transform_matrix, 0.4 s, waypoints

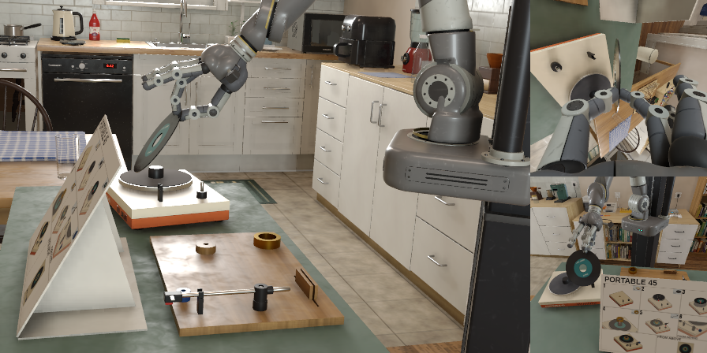R 624 64 257, 63 23 -74, 64 38 67, 0, tips 0 -10 175, 30 98 175, 0 8 177, -30 98 175. Camera 40 1506 517, 25 -93 -25, -96 -27 6
matrix: -0.438 0.639 0.632 0.624 0.894 0.384 0.230 0.064 -0.096 0.666 -0.740 0.257; gripper: 0.000; thumb: 0.000 -0.010 0.175; index: 0.030 0.098 0.175; middle: 0.000 0.008 0.177; ring: -0.030 0.098 0.175

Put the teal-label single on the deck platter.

matrix: -0.450 0.490 0.746 0.668 0.893 0.257 0.370 -0.041 -0.010 0.833 -0.553 0.229; thumb: 0.000 0.013 0.162; middle: 0.000 -0.028 0.154
